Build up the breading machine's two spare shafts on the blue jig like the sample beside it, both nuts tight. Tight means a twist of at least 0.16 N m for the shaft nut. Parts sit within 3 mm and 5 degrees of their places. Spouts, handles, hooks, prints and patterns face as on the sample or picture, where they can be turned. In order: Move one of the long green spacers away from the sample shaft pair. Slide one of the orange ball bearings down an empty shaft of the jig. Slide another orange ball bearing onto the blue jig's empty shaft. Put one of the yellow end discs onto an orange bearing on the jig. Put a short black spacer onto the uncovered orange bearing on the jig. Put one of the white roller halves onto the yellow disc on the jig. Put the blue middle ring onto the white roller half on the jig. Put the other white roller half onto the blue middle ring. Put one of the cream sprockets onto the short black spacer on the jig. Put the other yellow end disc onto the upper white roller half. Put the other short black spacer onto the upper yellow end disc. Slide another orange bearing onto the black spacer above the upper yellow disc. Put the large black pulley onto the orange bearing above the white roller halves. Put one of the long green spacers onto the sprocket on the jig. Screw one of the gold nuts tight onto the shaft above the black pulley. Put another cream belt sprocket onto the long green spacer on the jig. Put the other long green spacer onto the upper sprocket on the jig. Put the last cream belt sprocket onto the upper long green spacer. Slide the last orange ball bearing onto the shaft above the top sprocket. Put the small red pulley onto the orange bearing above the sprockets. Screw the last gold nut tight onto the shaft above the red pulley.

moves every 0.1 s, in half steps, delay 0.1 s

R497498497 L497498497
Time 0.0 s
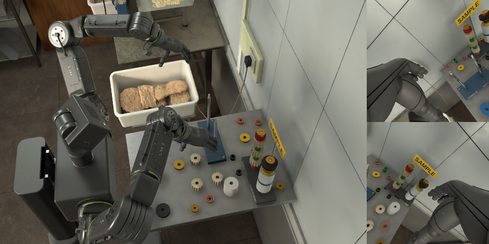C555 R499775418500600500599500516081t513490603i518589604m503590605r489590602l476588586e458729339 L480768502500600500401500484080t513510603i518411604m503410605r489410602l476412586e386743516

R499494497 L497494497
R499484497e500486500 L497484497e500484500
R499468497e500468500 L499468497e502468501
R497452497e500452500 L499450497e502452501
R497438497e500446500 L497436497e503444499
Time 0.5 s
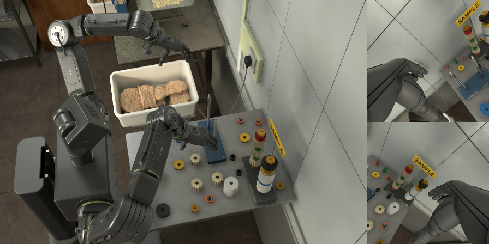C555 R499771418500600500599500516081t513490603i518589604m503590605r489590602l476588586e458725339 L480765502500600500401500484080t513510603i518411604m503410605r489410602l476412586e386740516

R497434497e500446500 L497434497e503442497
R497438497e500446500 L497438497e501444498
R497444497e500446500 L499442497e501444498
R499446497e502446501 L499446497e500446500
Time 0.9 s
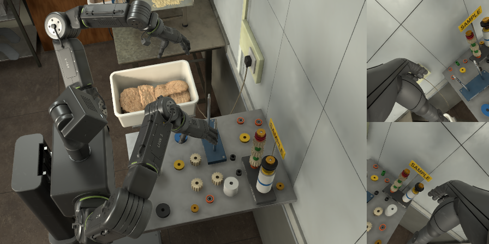C555 R499761417500600500599500516081t513490603i518589604m503590605r489590602l476588586e458716339 L480754502500600500401500484080t513510603i518411604m503410605r489410602l476412586e386730515

R498444499e502446501 L499444497e502444501
R498444499e502446501 L499444497e502444501
R497444497e500444500 L497444497e500444500
R497444497e500444500 L497444497e500444500
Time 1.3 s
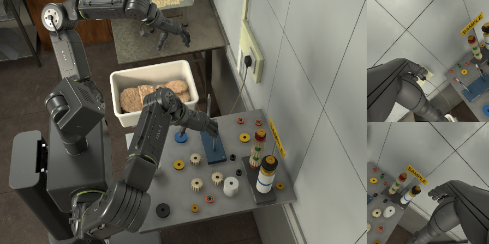C555 R499752418500600500599500516081t513490603i518589604m503590605r489590602l476588586e458707339 L480745502500600500401500484080t513510603i518411604m503410605r489410602l476412586e386721515

R497448497e500444500 L497446497e499446502
R497456497e502446501 L497454497e498448504
R497472497e503460499 L499470497e498462504
hold
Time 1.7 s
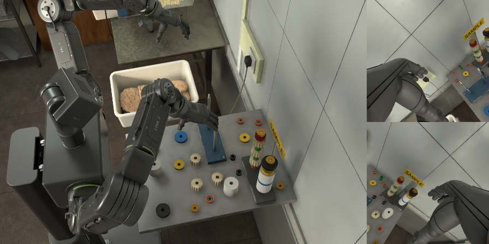C555 R499744418500600500599500516081t513490603i518589604m503590605r489590602l476588586e458699339 L480737502500600500401500484080t513510603i518411604m503410605r489410602l476412586e386713516

R499494497
hold
L497496497
hold
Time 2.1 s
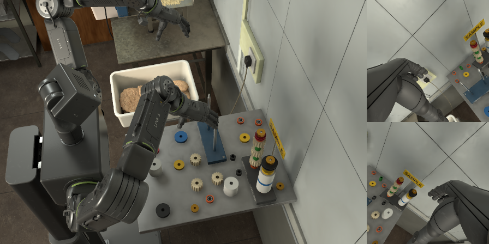C555 R499743418500600500599500516081t513490603i518589604m503590605r489590602l476588586e458698339 L480737503500600500401500484080t513510603i518411604m503410605r489410602l476412586e386712516

hold
L496498498
L495500507499500497500
L492506529495498496500
L490518561488496493500
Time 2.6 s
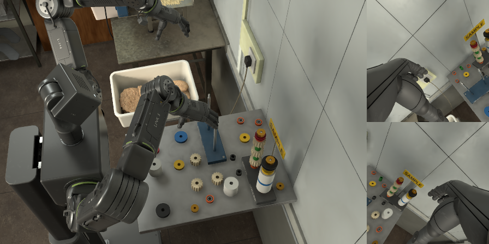C555 R499743417500600500599500516081t513490603i518589604m503590605r489590602l476588586e458698339 L480737504501600499401500484080t513510603i518411604m503410605r489410602l476412586e385713517

L489538591480494490500
L493564607475496488500
L505596608470502488500e500642578
L529628588471510490500e526660578
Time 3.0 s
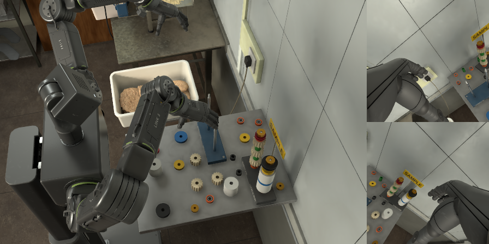C555 R499743418500600500599500516081t513490603i518589604m503590605r489590602l476588586e458698339 L479745520507599485402504481080t513510603i518411604m503410605r489410602l476412586e383730527

L559652550473520493500e557670571
L591662500479530498500e597664559
L614658449487540501500e624652540
Re501496503 L625642406496548500500e645628521
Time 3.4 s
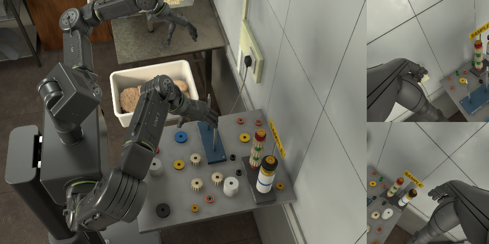C555 R499743418500600500599500516081t513490603i518589604m503590605r489590602l476588586e458698339 L491771524506595470400505495080t513510603i518411604m503410605r489410602l476412586e396757538

L621616379504552500500e650596503
L608588369512550498500e645566488
L588560376516544498500e629538481
L562538400514534497500e596518481
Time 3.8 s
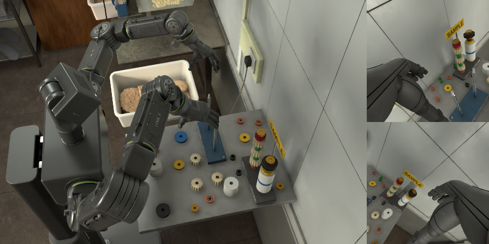C555 R499743418500600500599500516081t513490603i518589604m503590605r489590602l476588586e458698339 L509788505497596473403504523080t513510603i518411604m503410605r489410602l476412586e419770537

L538522433510524497500
L517510464
hold
hold
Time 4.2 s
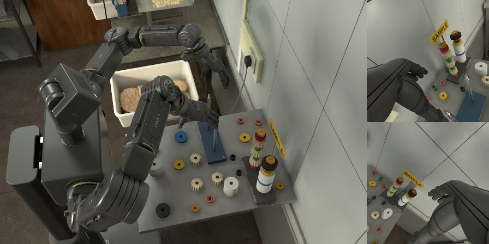C555 R499743418500600500599500516081t513490603i518589604m503590605r489590602l476588586e458698339 L514791497495597478406503533080t513510603i518411604m503410605r489410602l476412586e426771535

hold
hold
hold
hold
L497496497
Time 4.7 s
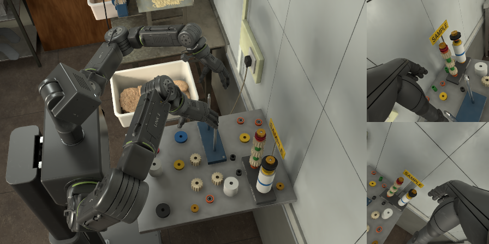C555 R499743418500600500599500516081t513490603i518589604m503590605r489590602l476588586e458698339 L514791497496597477406503533080t513510603i518411604m503410605r489410602l476412586e426771535

L495496496
hold
hold
hold
B500500499
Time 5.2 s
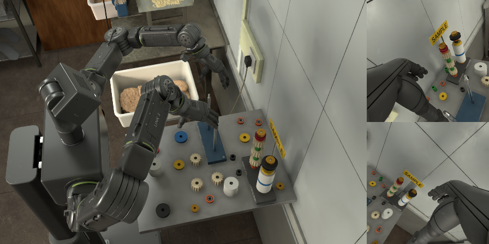C555 R499743418500600500599500516081t513490603i518589604m503590605r489590602l476588586e458698339 L514791497496597477406503533080t513510603i518411604m503410605r489410602l476412586e426771535

B501500491
B503500478
B505500462
L500498494 B507500448
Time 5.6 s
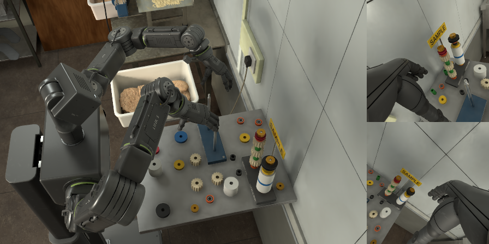C555 R500743412500600500599500511081t513490603i518589604m503590605r489590602l476588586e455698336 L519791490495597477408504538080t513510603i518411604m503410605r489410602l476412586e434771534

B509499437
B510499429
B510499424
B510499423
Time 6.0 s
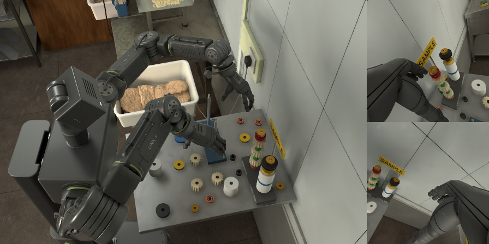C555 R504743392500600500600500491081t513490603i518589604m503590605r489590602l476588586e444698326 L538791464490597479417503555080t513510603i518411604m503410605r489410602l476412586e462771524

B510499426
B510500431
B508500439
B507500451
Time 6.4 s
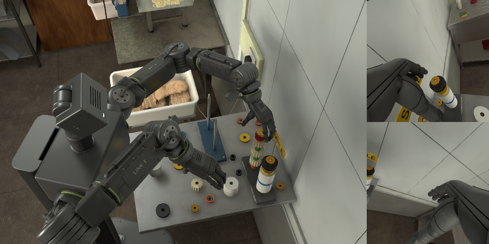C555 R502743371500600500596500471081t513490603i518589604m503590605r489590602l476588586e431698318 L550791435486597482430503571080t513510603i518411604m503410605r489410602l476412586e488771509

B505500466
B503500481
hold
hold
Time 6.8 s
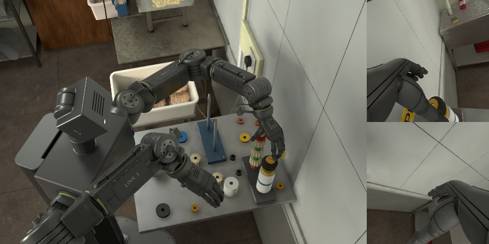C555 R501743364500600500594500465081t513490603i518589604m503590605r489590602l476588586e426698316 L553791425485597483434503575080t513510603i518411604m503410605r489410602l476412586e496771503

hold
hold
hold
hold
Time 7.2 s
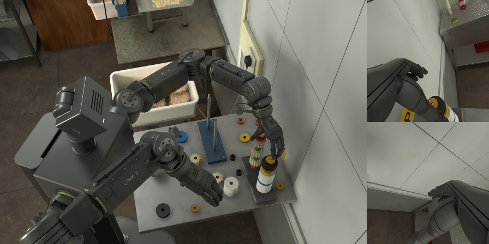C555 R501743365500600500594500465081t513490603i518589604m503590605r489590602l476588586e426698316 L553791426485597482434503575080t513510603i518411604m503410605r489410602l476412586e496771503

hold
hold
hold
Lm500501500
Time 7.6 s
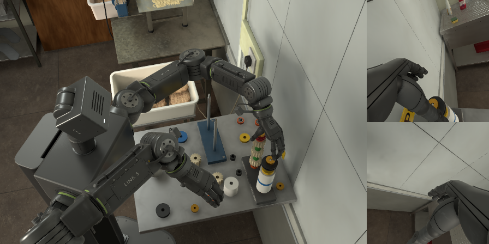C555 R501743364500600500594500465081t513490603i518589604m503590605r489590602l476588586e426698316 L553791425485597482434504575080t513510603i518411604m503410605r489410602l476412586e496771503

Li498500500m500513500r500507501l500501501
Li497500500m500540488r500532497l501517506
Li496500500m501546471r501553476l505544499
Li497500500m502534461r502545460l506552476
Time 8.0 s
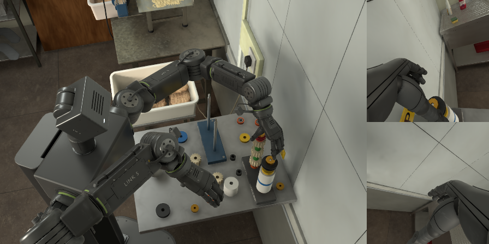C555 R501743364500600500594500465081t513490603i518589604m503590605r489590602l476588586e426698316 L553791425485597482434503575068t513510603i515411604m504449593r490445597l478433592e496771503

Lm502514470r501522459l504534460
Lm501504485r501504477l501511470
Ll500499486
Lr500499497l500499495
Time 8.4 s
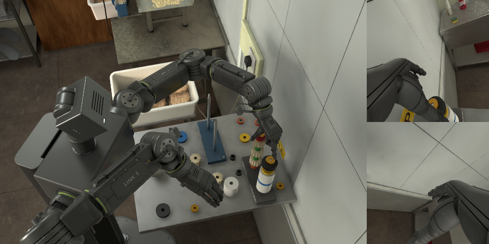C555 R501743364500600500594500465081t513490603i518589604m503590605r489590602l476588586e426698316 L553791425485597482434503575061t513511603i513411604m505463563r492466557l482467554e496771503

Lr500500498e499492502
Lr500500499e498474506
Le496458509
Le496452509
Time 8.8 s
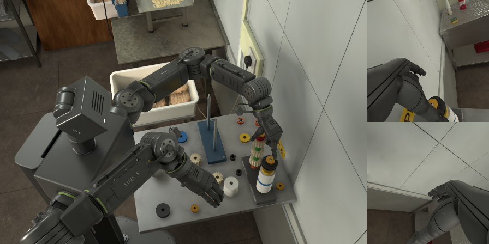C555 R501743364500600500594500465081t513490603i518589604m503590605r489590602l476588586e426698316 L553791425485597483434503575061t513511603i513411604m505463563r492466555l482467551e496768503

Re501500503 Le495452507
L496498498e495454502
Le495454502
Le496452500
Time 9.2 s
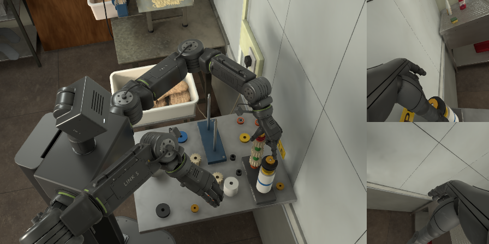C555 R501743364500600500594500465081t513490603i518589604m503590605r489590602l476588586e426698317 L553791425485597482434504575061t513511603i513411604m505463563r492466555l482467551e495760505

Le493452501
Le494450498
Le496448494
Le497450492
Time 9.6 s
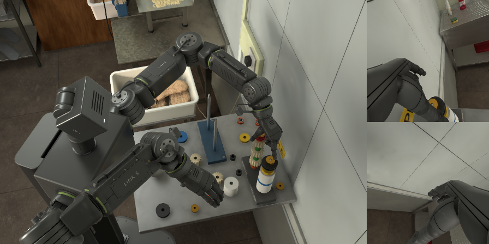C555 R501743364500600500594500465081t513490603i518589604m503590605r489590602l476588586e426698317 L553791425485597482434504575061t513511603i513411604m505463563r492466555l482467551e493752505

Le495448491
Le496448488
hold
hold
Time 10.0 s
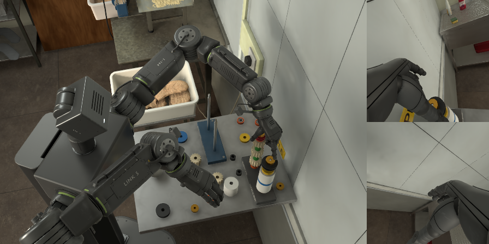C555 R501743364500600500594500465081t513490603i518589604m503590605r489590602l476588586e426698317 L553791425485597482434504575061t513511603i513411604m505463563r492466555l482467551e492744504

hold
hold
L497502501
L498514510501502498500t500494501i500505501
L499528523502504496500t500489501i500511501e497532514
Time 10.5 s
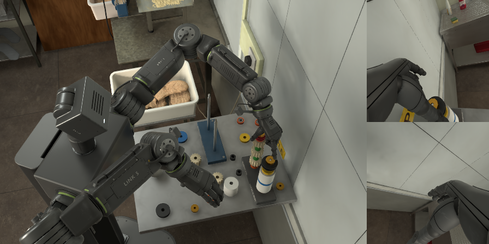C555 R501743364500600500594500465081t513490603i518589604m503590605r489590602l476588586e426698317 L553791425485597482434504575060t513510603i513411604m505463563r492466555l482467551e492744504

L491540548500506494500t500488501i500512501e480556533
L482546577502506490500t500488500i500513500e457574552
L465546602501508487500t500488500i500512500
L450544618501508487500t500494500i500505500
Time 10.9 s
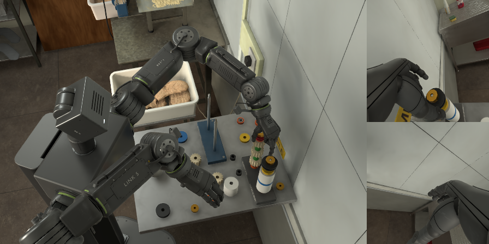C555 R501743364500600500594500465081t513490603i518589604m503590605r489590602l476588586e426697317 L552798434488598483437506577037t513495605i513427605m505463563r492466555l482467551e486755511

L435548621499510487500t501479497i501520497m500500498r500500498l501500498
L429554616499510487500t500497500i500502500m500500499r501500500l501500499
L438566609501510487500t501488498i501512498r500500499
L457576605502508490500t499506501i499493501m500500501r500500501
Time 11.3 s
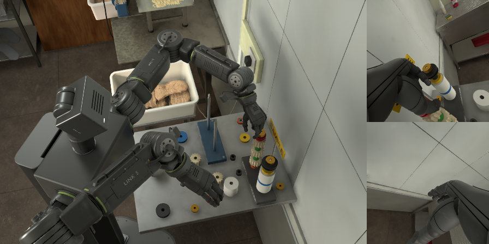C555 R501743365500600500594500465081t513490603i518589604m503590605r489590602l476588586e426698316 L543806454496598483441512580018t513483604i513439605m505463561r492466555l482467550e468768521

L493588597503508493500
L529592588503508493500t499507501
L563596569505506493500
L584598547507506494500
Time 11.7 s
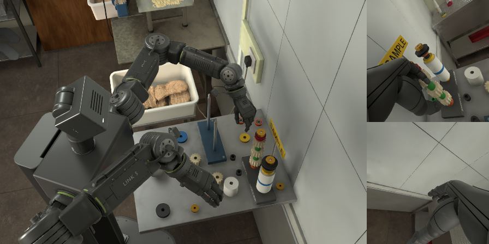C555 R501743364500600500594500465081t513490603i518589604m503590605r489590602l476588586e426698316 L543820469499599483446514583025t512487605i513435605m505463562r492466555l483467550e465770522

Re501500503 L596600520509506495500e620464450
L600602493510504496500e630486430
L593604458510504496500e623516421
L583602430511504494500e611544418
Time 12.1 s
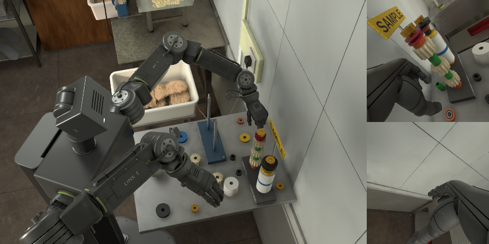C555 R501743364500600500594500465081t513490603i518589604m503590605r489590602l476588586e426698317 L558836474501599487449511585026t512487605i513434605m505463562r492466555l483467550e485766513

L565592414511504494500e590558422
L552582409509504493500e572558426
L539570416507504494500e555558434
L527558429506504496500
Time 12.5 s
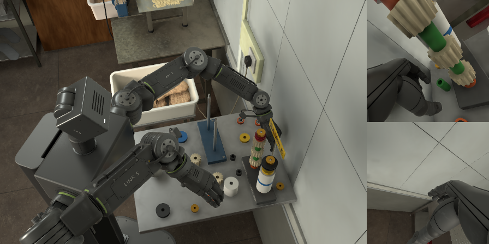C555 R501743364500600500594500465081t513490603i518589604m503590605r489590602l476588586e426697317 L570852461503600493452507587026t512487605i513434605m505463562r492466555l483467550e498775500

L516544446
L509532463503500497500
L502518479
L499508491
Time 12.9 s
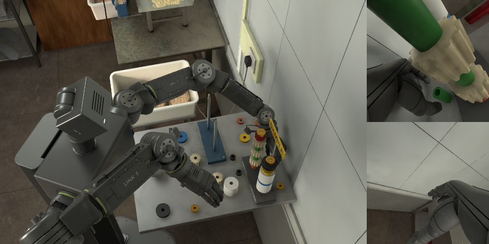C555 R501743364500600500594500465081t513490603i518589604m503590605r489590602l476588586e426698317 L573859453504600496453506588026t512487605i513434605m505463562r492466555l483467550e501779495

hold
hold
hold
L499506497
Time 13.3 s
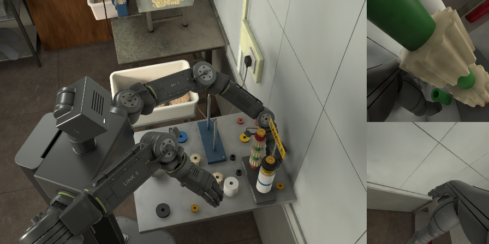C555 R501743364500600500594500465081t513490603i518589604m503590605r489590602l476588586e426698317 L573860453505600496453506588026t512487605i513434605m505463562r492466555l483467550e501780495

L499516497500502500500
L499522497
L498520499
L496516498
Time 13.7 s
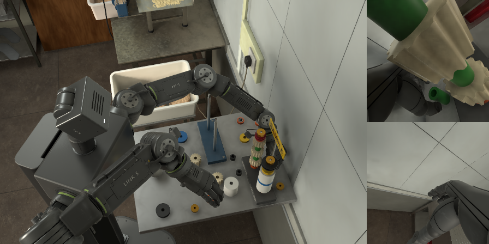C555 R501743364500600500594500465081t513490603i518589604m503590605r489590602l476588586e426698317 L573863452505600496453506588026t512487605i513434605m505463562r492466555l483467550e502782493

hold
L496504498
hold
hold
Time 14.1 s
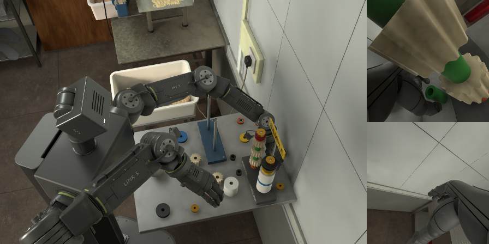C555 R501743364500600500594500465081t513490603i518589604m503590605r489590602l476588586e426698317 L573865452505600496453506588026t512487605i513434605m505463562r492466555l483467550e502783492

hold
Lt500496500i500503500
L498500499t500490500i500508500
Lt500487500i500512500
Lt500494500i500507500
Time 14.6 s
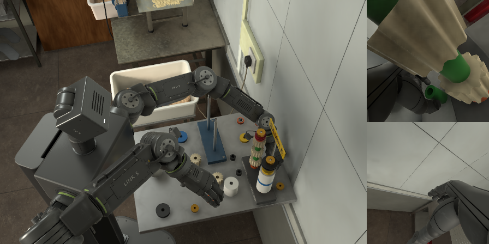C555 R501743364500600500594500465081t513490603i518589604m503590605r489590602l476588586e426698317 L574865453505600496453506588014t512479605i513442605m505463562r492466555l483467550e502783492

Lt501494499i501506499m500500499r500500499
L496494500t501490497i502510497m500500497r500500498l500500498
L496480505t501485495i502514495r500500497
L493460512m500500497l500500498
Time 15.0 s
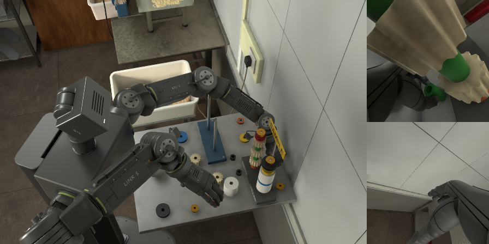C555 R501743364500600500594500465081t513490603i518589604m503590605r489590602l476588586e426698317 L573865453505600496453506588009t513475604i513445605m505463560r492466553l482467548e502783493

L486438533500502500500m500500497r500500498l500500498
L475424555500506500500t502486496i502513496r500500498
L461416579500508500500m500500497r500500498l501500498
L448414591500510500500
